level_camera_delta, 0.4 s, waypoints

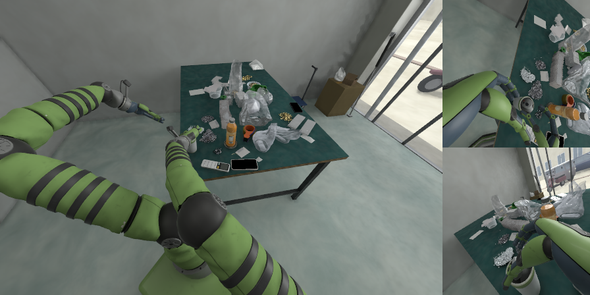R -195 573 631, -40 58 71, 84 -7 53, 70, tips 15 -2 145, 23 83 144, 6 83 144. L -309 465 615, 85 52 -11, 31 -64 -70, 77, tips 15 5 144, 23 -87 144, 6 -87 144. Camera 741, 0 74 67, 100 0 0

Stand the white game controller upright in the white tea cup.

R528450450500500500500t500499500i500500500m500500500 L499501500501500500501t500500500i500500500m500500500
